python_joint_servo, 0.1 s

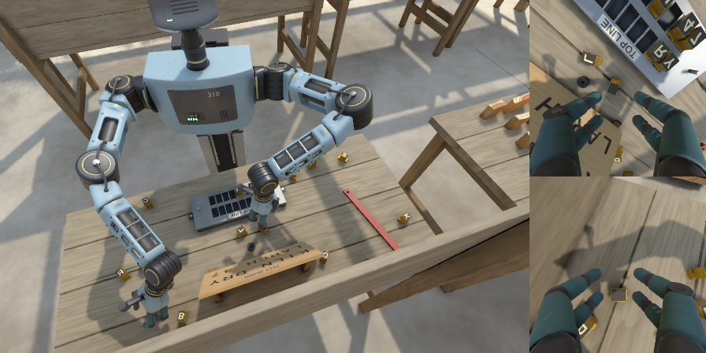R joints 88 13 -113 53 -111 76 15, 652 -216 942, 29 -46 -84, -84 -55 0, 41, tips 19 -29 131, 19 29 131, -19 29 131, -19 -29 131. L joints 110 45 -120 119 -86 69 -145, 404 153 982, 1 0 -100, -82 57 0, 41, tips 19 29 131, 19 -29 131, -19 -29 131, -19 29 131. Torso joints 761. Base. Camera 780 124 1791, -54 5 -84, 11 99 -1
right.servo_j([1.528, 0.229, -1.967, 0.930, -1.946, 1.332, 0.270])
right.gripper.move(0.041)
right.move_thumb(0.019, -0.029, 0.131)
right.move_index(0.019, 0.029, 0.131)
right.move_middle(-0.019, 0.029, 0.131)
right.move_ring(-0.019, -0.029, 0.131)
left.servo_j([1.915, 0.782, -2.095, 2.080, -1.494, 1.212, -2.532])
left.gripper.move(0.041)
left.move_thumb(0.019, 0.029, 0.131)
left.move_index(0.019, -0.029, 0.131)
left.move_middle(-0.019, -0.029, 0.131)
left.move_ring(-0.019, 0.029, 0.131)
torso.move(0.761)
base.move(0.000, 0.000, 0.000)

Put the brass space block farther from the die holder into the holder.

right.servo_j([1.526, 0.227, -1.966, 0.921, -1.944, 1.328, 0.264])
right.gripper.move(0.042)
right.move_thumb(0.019, -0.030, 0.131)
left.servo_j([1.914, 0.782, -2.095, 2.079, -1.494, 1.212, -2.533])
